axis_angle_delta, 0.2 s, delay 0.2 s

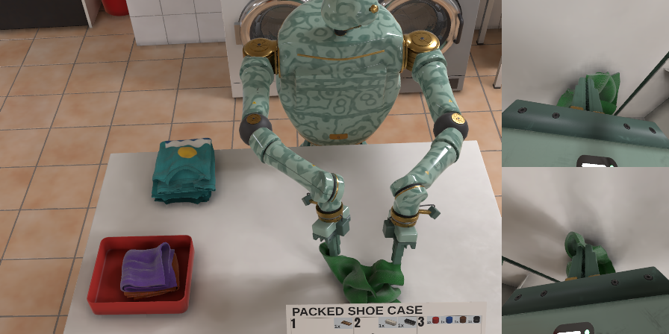R 688 -45 64, 20 10 -97, -81 58 -11, 3. L 716 114 65, 25 -10 -96, 97 10 24, 2. Base. Camera 1751 -129 1455, -70 -8 -71, -3 100 -8

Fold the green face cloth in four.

right position: -1.4 -1.7 4.1; rotation: -0.29 -0.22 0.93 9.0; gripper: 0.0
left position: -2.1 -0.7 4.2; rotation: 0.24 -0.85 -0.47 0.9; gripper: 0.0
base: 0.0 0.0 0.0
